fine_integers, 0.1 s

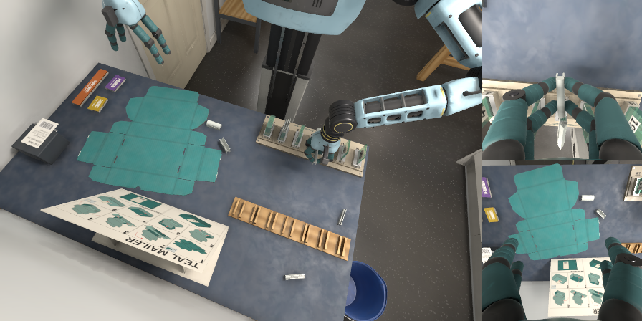R 333 -340 410, 0 0 -100, 0 100 0, 112, tips 19 -66 131, 19 66 131, -19 66 131, -19 -66 131. L 296 207 112, 1 -1 -100, 8 -100 1, 4, tips 19 8 130, 19 -12 130, -19 -11 130, -19 10 130. Base. Camera 736 78 830, -41 -14 -90, -35 94 2
33282,-34044,40994,-2,-31389,-31,11170,1857,-6587,13115,1857,6577,13118,-1857,6575,13119,-1857,-6572,13121,29594,20655,11228,31300,1315,111,403,1908,822,12972,1857,-1201,13019,-1857,-1068,13023,-1857,968,12982,0,0,0

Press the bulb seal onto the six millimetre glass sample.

33273,-34043,41001,-1,-31395,-6,11170,1857,-6583,13117,1857,6567,13123,-1857,6567,13123,-1857,-6567,13123,25239,25729,12536,31389,626,-17,0,1889,-1677,11410,1857,2481,10355,-1857,2573,10373,-1857,-2516,10486,1,0,4
